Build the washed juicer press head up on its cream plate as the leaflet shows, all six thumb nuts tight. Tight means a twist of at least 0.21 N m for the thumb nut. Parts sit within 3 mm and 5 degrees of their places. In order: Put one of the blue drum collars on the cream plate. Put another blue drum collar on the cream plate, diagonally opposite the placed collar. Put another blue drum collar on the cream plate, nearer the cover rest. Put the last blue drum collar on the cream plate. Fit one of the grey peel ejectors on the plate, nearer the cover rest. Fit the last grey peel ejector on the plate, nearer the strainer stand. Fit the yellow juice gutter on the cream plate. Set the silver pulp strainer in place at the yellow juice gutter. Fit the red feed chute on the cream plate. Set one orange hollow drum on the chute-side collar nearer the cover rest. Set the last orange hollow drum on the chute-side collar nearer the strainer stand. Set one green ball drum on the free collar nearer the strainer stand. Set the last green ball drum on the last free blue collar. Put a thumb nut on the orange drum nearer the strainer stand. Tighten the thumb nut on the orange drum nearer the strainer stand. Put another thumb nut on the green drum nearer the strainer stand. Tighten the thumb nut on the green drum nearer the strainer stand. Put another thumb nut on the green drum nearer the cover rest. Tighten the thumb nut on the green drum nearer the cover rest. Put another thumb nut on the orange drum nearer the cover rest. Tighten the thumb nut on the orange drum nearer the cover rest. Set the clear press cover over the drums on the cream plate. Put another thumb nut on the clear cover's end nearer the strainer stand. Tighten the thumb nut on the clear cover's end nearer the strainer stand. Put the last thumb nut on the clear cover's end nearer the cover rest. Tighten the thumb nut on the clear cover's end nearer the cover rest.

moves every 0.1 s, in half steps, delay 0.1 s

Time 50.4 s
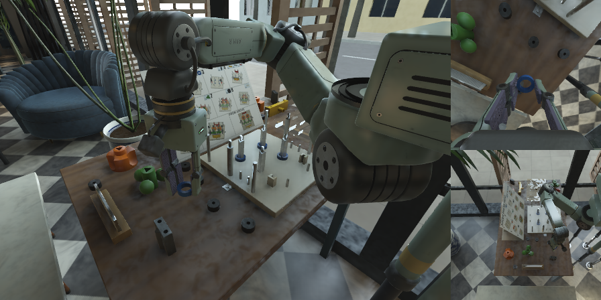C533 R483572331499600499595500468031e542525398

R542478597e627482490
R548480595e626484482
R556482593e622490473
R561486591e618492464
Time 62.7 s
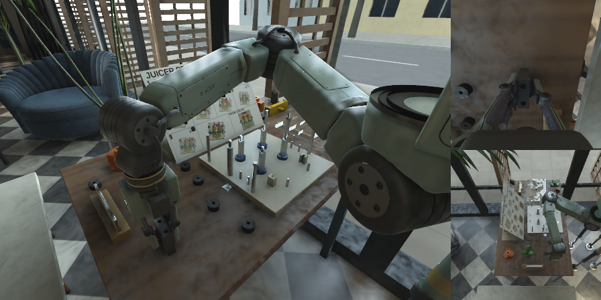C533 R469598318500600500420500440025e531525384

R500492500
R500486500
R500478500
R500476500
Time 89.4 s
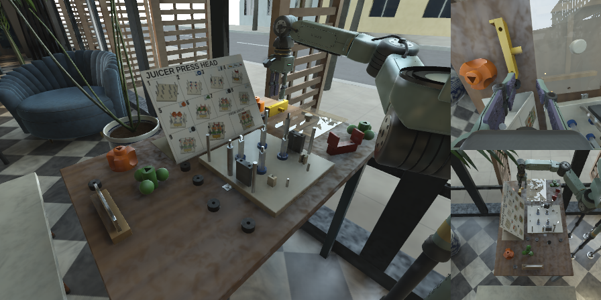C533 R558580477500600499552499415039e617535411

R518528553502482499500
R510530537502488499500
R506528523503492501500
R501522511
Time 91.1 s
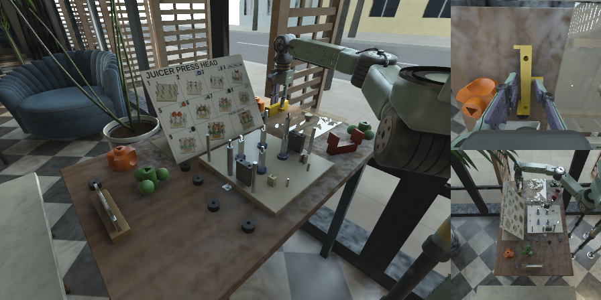C533 R563596491500600500566500425032e610543414

R500500500
hold
R500500500500500500476
hold
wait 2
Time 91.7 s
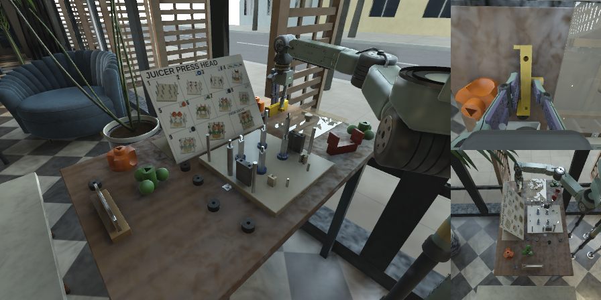C533 R563596491500600500566500425024e610543414

hold
hold
hold
hold
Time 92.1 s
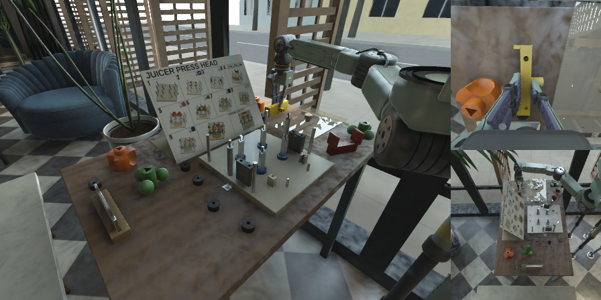C533 R563596491500600500566500425018e610543414

hold
R500496500
R500490500
R500480500
R500474500
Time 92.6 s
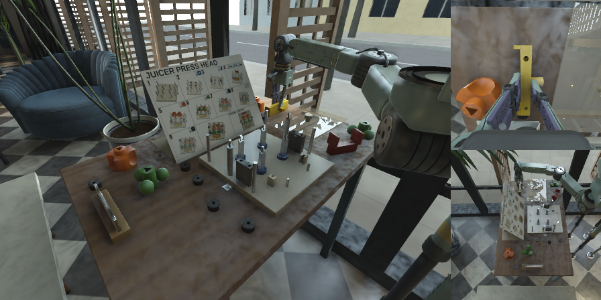C533 R563595491500600500566500425017e610543414

R500478500
R500484500
hold
hold
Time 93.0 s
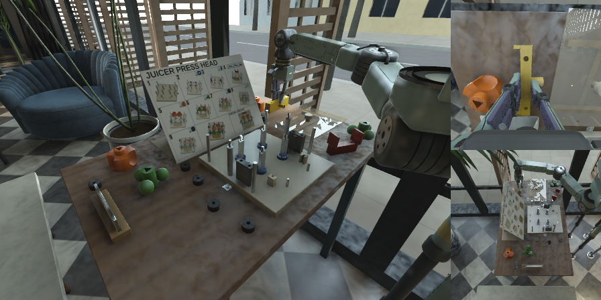C533 R563591491500600500566500425017e610540414

hold
R499488498
R498474490
R495460469
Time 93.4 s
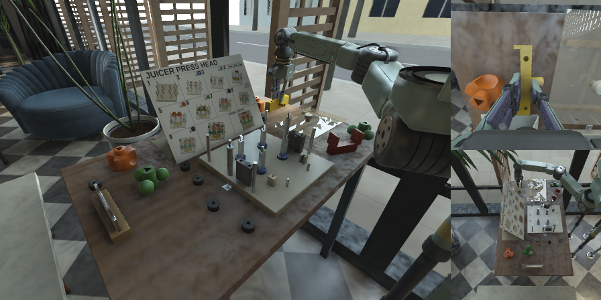C533 R563589491500600500566500425017e610540414

R488452446
R485448428
R483446415
R482448409e542454472
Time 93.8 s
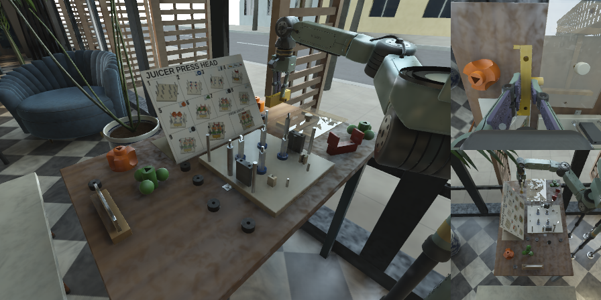C533 R560579478500600501566501425017e617535411

R482450407e539450469
R482454407e531462472
R478456404
R479458406
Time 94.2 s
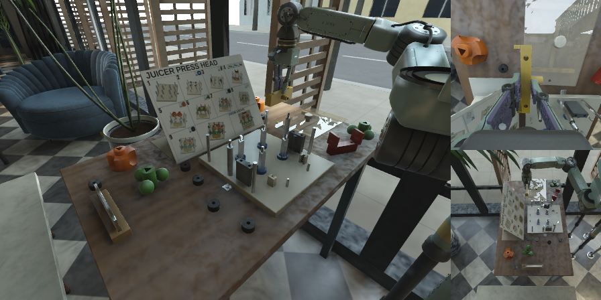C533 R556568458500600501566501425017e626526404

R481458405
R481460405498502501500
R480462404
R480466404
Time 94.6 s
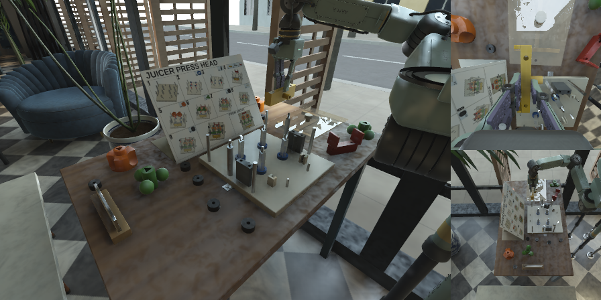C533 R552559437500600501565501424017e631520399

R479472406
R481480414
R485492434e502498499
R492506458e503512505
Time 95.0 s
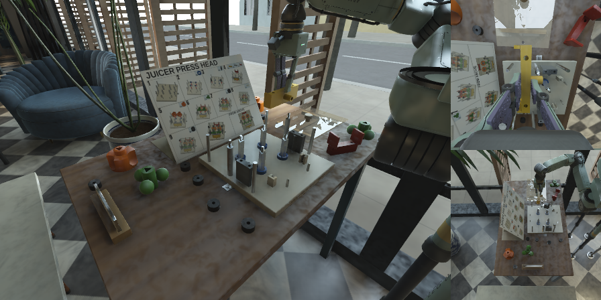C533 R548554418500600501565501424017e633515395

R496516482
R497514495
hold
hold
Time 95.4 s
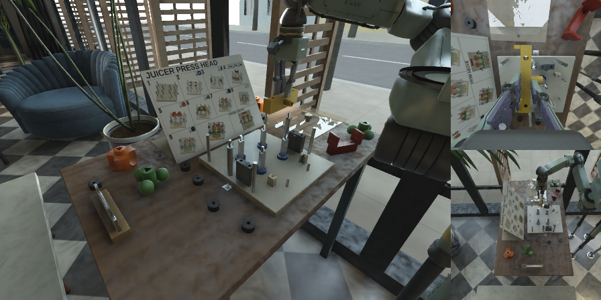C533 R547557414500600500565500424017e633517396

hold
B497501500
B486506500
B471513500
B458519500
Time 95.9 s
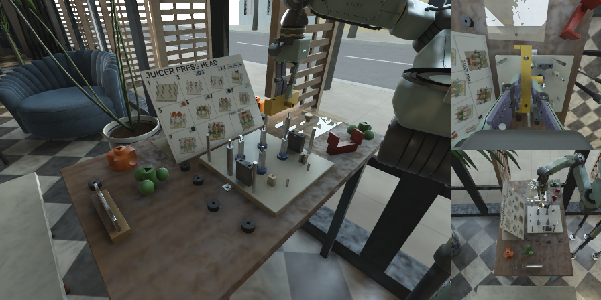C533 R548557411500600500565500424017e634517394

B452522500
B454521501
B461517501
B475511500
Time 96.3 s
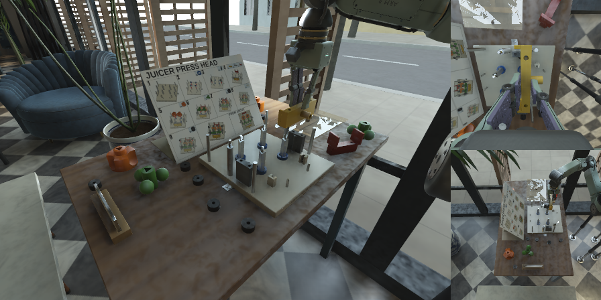C533 R554556389500600501565501424017e640517374

B489505500
hold
hold
hold
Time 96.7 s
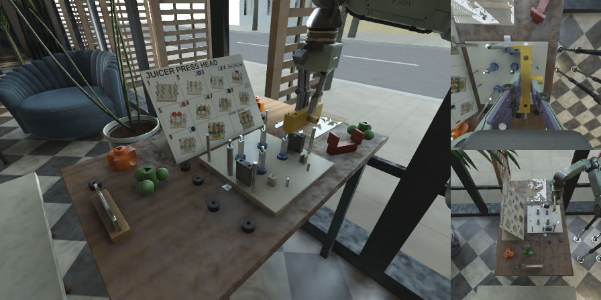C533 R555557385500600500565500424017e642517366

hold
hold
hold
R498508492
R495520480
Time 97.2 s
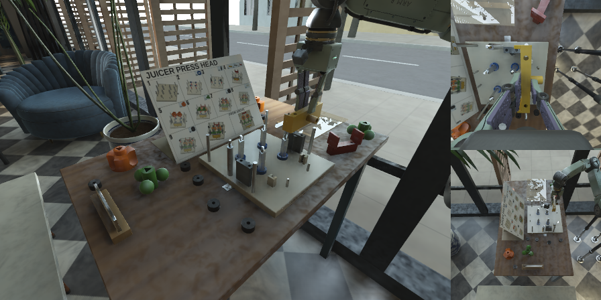C533 R555557385500600500565500424017e642517367

R493536466
R493548455
R491554451
R491554456
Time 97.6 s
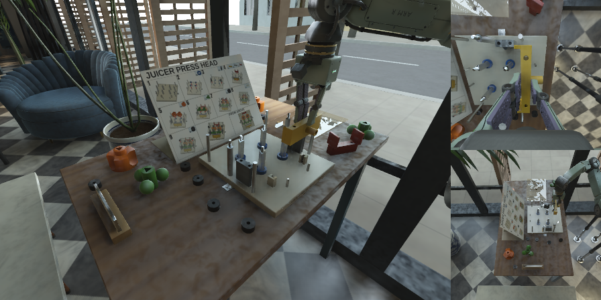C533 R554564378500600501565500424017e642519367

R491548462
R492544464
R494538472
R497532479
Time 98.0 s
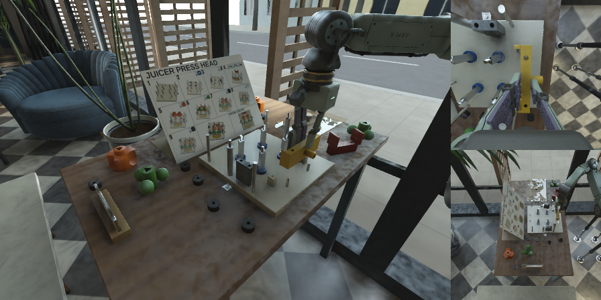C533 R552575369500600500565500424017e642522369

R499528487
R499524494
R498516496
R499508498
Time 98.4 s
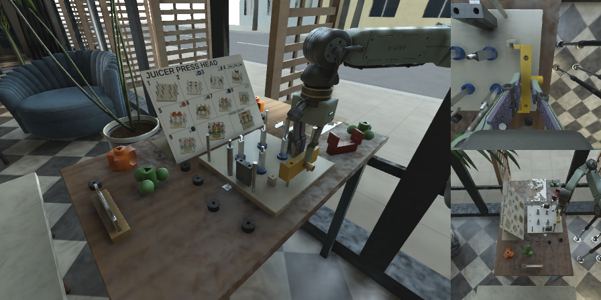C533 R552582366500600500565500424017e642524370

R500504500
R501502502
hold
R500500500
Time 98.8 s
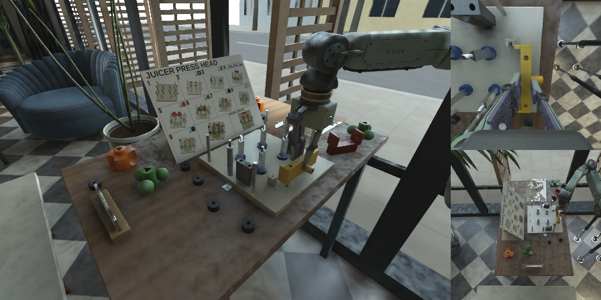C533 R551583366500600500565500424017e642525370

hold
hold
R500504500499500498500
R500510500
R500520500
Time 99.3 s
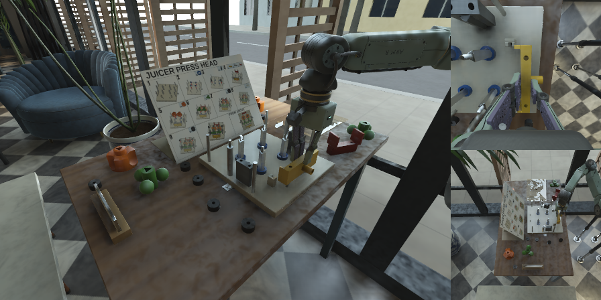C533 R551584366501600500565500424017e642525370

R500526500
R500524500
R500516500
hold
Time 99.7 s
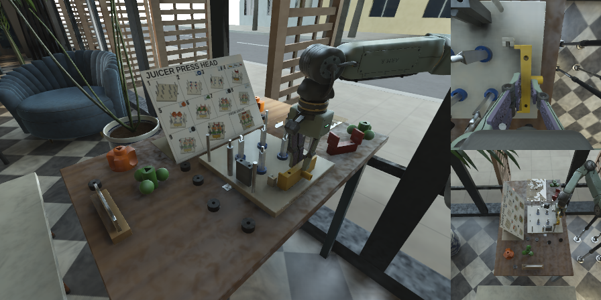C533 R551589366501600500565499424017e641527371

hold
R500504500500500500517
hold
hold
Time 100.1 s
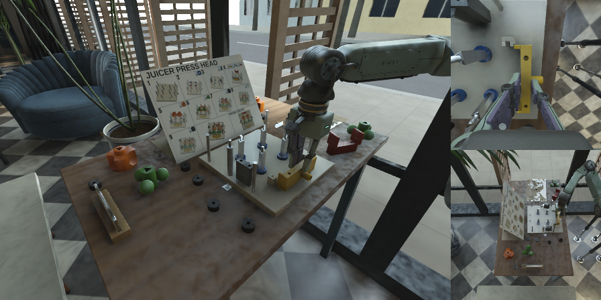C533 R551590366500600500565500424022e642527371

hold
hold
hold
R500486500
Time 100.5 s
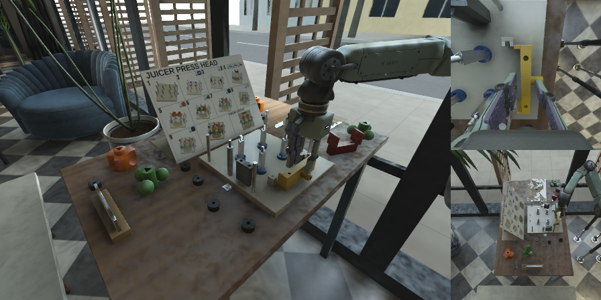C533 R551590366500600500565500424035e642527371

R500472500500500500493
R493456499500498500500
R480442496500492500500
R454442490499482498500
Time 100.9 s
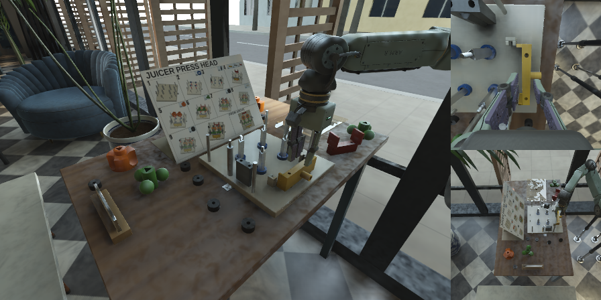C533 R550582366500600500566500425028e641525370

R426454483499472498500
R407466479500466500500
R399478476500462500500
R397486477500462500500
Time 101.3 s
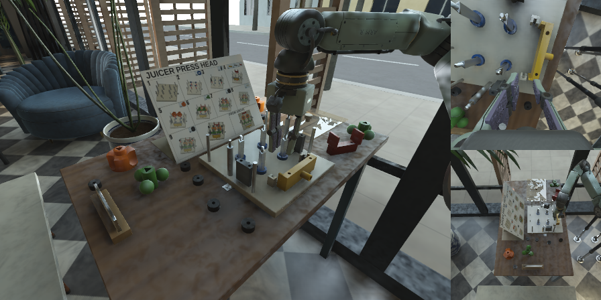C533 R534573362501600500581499441028e625519377

R392492477501460502500
R394498476501460502500
R397500477501460502500
R394502476499460503500
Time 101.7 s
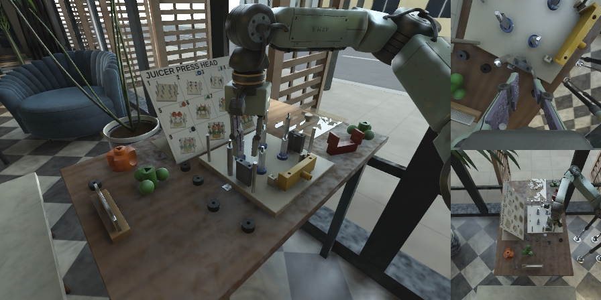C533 R511571357501600500595499468028e600518382

R395506478499462503500
R394510476501460502500
R392512477501460502500
R395512478501460502500
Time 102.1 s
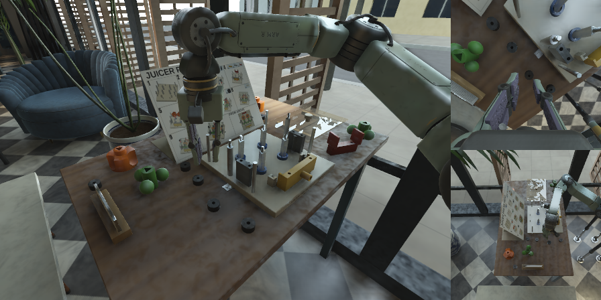C533 R488572351501600500600499497028e575520382

R396514479501462502500
R395516478501460502500
R395518478501460502500
R397520477502462504500
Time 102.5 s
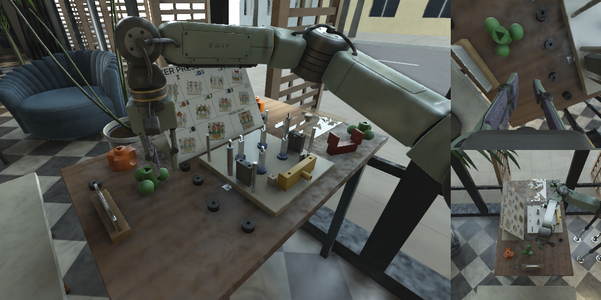C533 R465575346502600500596498527028e552525375

R400522480502464504500
R408522481501466502500
R416524484501468502500
R428524487501472502500
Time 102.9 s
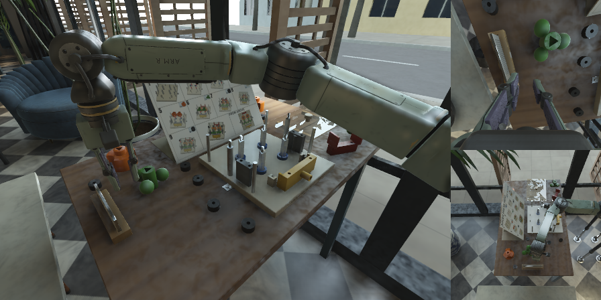C533 R444579341502600500586499551028e533529362

R440524490502478504500
R457526493502484504500
R472526497501490502500
R487520501
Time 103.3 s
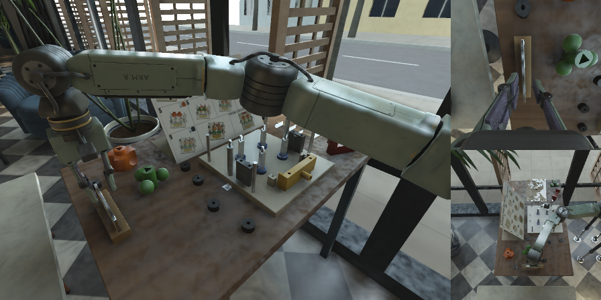C533 R433584339501600500577499564028e522533351

R496514502501498502500
hold
hold
R500500500
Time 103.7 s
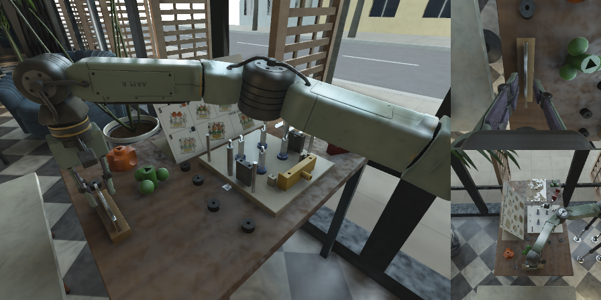C533 R432587339500600501576500565028e521535351

hold
R500502500500500500492
R500508500
R500516500
R500528500
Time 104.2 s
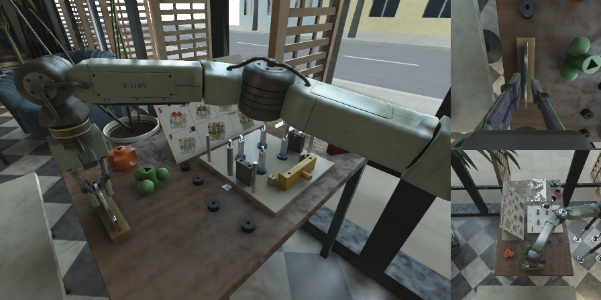C533 R432588339500600501576500565020e521535351

R500538500
R498536501
R500528500
R500516500
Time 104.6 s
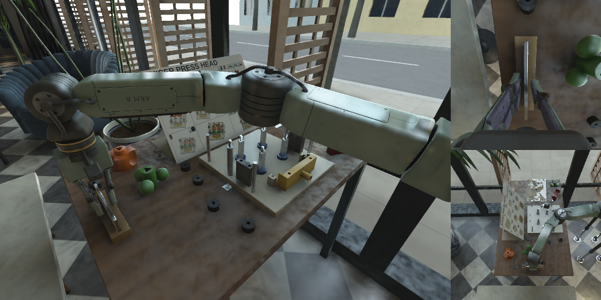C533 R432595339500600501576499565020e521539352

R500508500
R500504500
hold
hold
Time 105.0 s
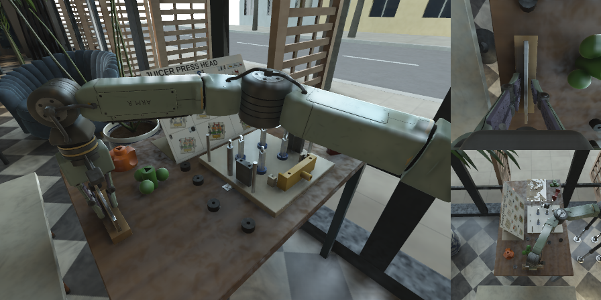C533 R432597339500600501576500565020e521540352

hold
R500500500500500500480
hold
hold
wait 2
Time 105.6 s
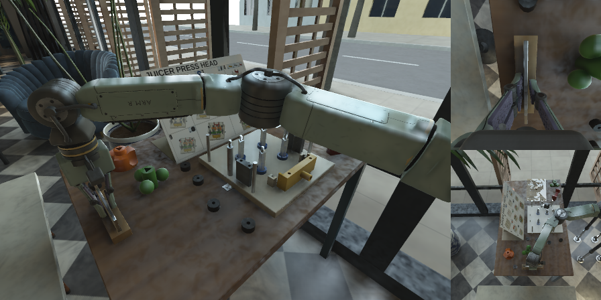C533 R432597339500600501576500565009e521540352

hold
hold
hold
R500496500
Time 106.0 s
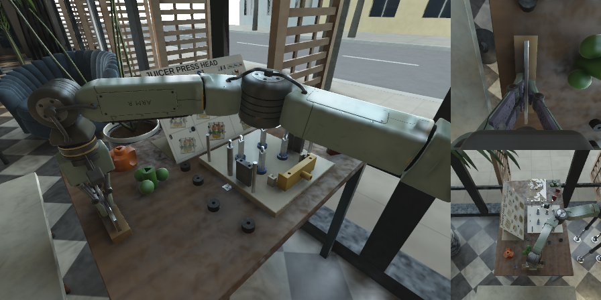C533 R432597339500600501576500565005e521540352

R500488500
R500476500
R500464500
R500462500
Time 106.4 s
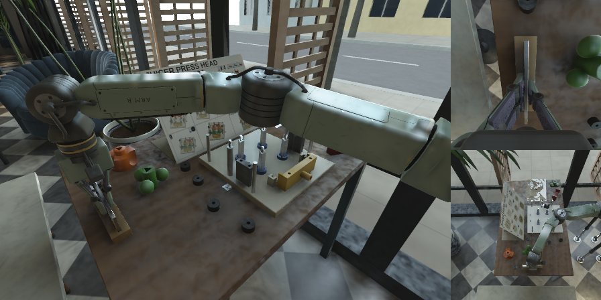C533 R432595339500600501576500565005e521539352

R500472500
R500486500
R500494500
hold
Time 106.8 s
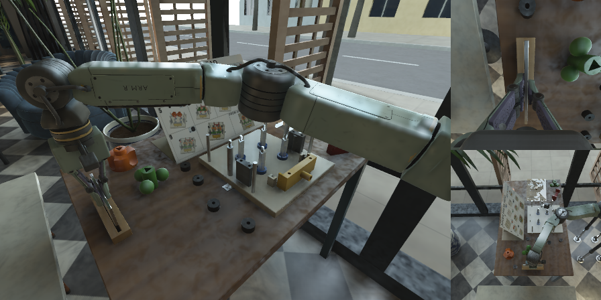C533 R432589339500600501576500565005e521536351

hold
hold
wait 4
R503488503
R511476506500504500500
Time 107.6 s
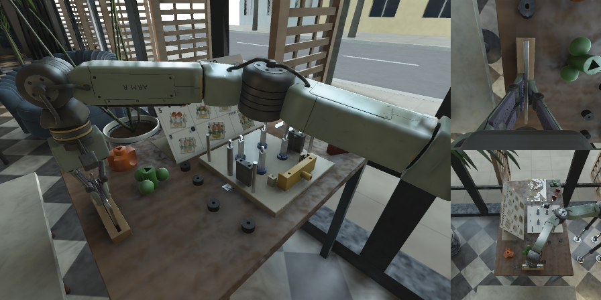C533 R432588339500600501576499565005e521536351

R535464510498514501500
R560458516498524501500
R579454523499530498500
R587454526499534498500
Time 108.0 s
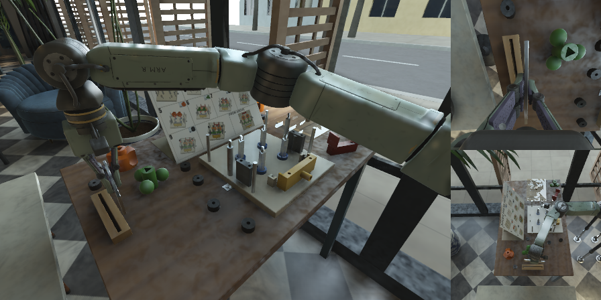C533 R441580342499600501584501555005e528532358

R594458527499538498500
R596462526499538498500
R597464528498538496500
R599466529497538497500
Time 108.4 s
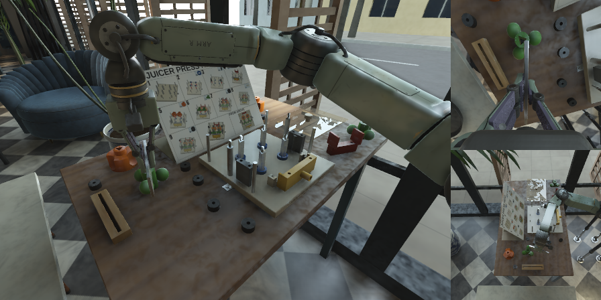C533 R461572348499600501595501530005e545525371

R599468529497538499500
R602470530499540498500e598468527
R601474528499540498500
R601476528499540498500
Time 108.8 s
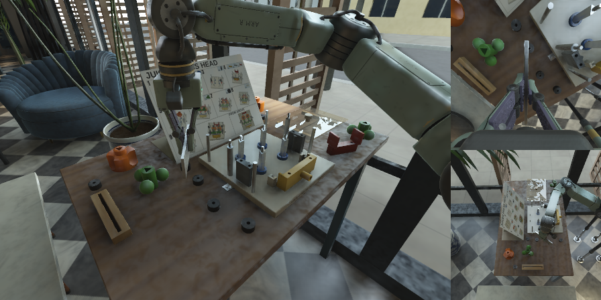C533 R483565354499600500600501502005e566519379

R602480530498540496500
R602484530498540496500
R602488530499542498500
R601492528499540498500
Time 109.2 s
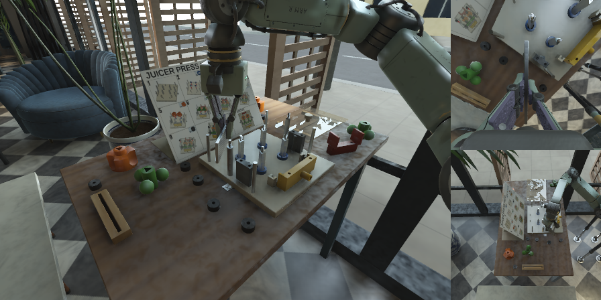C533 R504561360500600500596500472005e589515381

R604500529499540498500
R602506530499540498500
R595514529499538498500
R587524526499536498500
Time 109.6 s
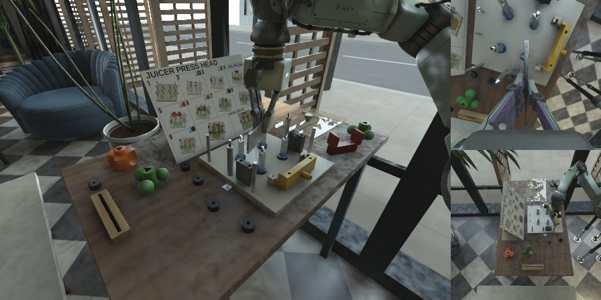C533 R526562367500600500583500445005e612514379

R574534521499530498500
R563542517500524500500
R546544514500518500500
R535548510500514500500
